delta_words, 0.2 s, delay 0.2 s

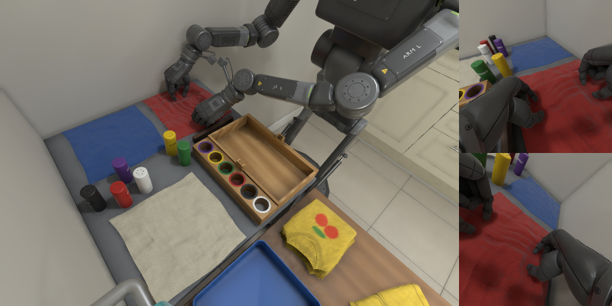R -146 593 739, -2 100 -1, -76 -2 -65, 14, tips 15 26 124, 15 67 126, 6 44 74, -10 40 66, -21 39 60. L -57 593 629, -31 89 34, 76 2 65, 14, tips 15 -26 124, 15 -67 126, 6 -43 75, -10 -40 66, -21 -39 59. Base. Camera 608, 6 78 62, 100 -8 0

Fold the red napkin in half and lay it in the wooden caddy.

R right 1 down 2 away 1 tipaway 0 open 5t499494501i500500500m500500501r500500500l501500500 L right 2 down 4 tipaway 0 open 7t495507501i500500500m500500500r500500500l500500500 B500500500
